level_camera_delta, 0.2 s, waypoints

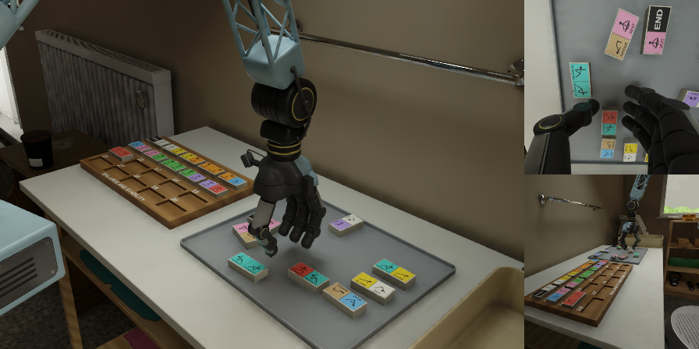R 47 536 821, 3 100 2, 72 -4 69, 40, tips 0 -33 175, 30 31 178, 0 30 178, -30 31 178. Camera 1365, 1 44 90, 100 -1 0

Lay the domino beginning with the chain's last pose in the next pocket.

R532509465500500500500t500500500i500500500m500500500r500500500
